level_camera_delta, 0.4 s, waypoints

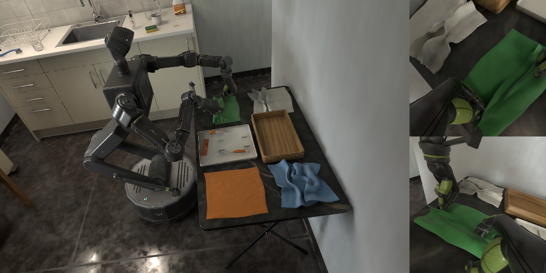R -96 988 1313, 0 92 38, 100 -2 4, 56, tips 15 11 124, 24 82 125, 6 82 125, -10 40 66, -21 39 59. L -31 1006 1459, -59 81 0, -79 -58 20, 0, tips 15 -55 120, 23 -47 124, 5 -38 120, -10 -43 56, -22 -42 51. Base. Camera 1029, -10 66 74, 99 15 0

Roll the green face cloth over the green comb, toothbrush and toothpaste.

R524522500500500494499t500500500i500500500m500500500r500500500l500500500 L500500500t505481488i496512494m499506496r500500500l500500500 B500500500
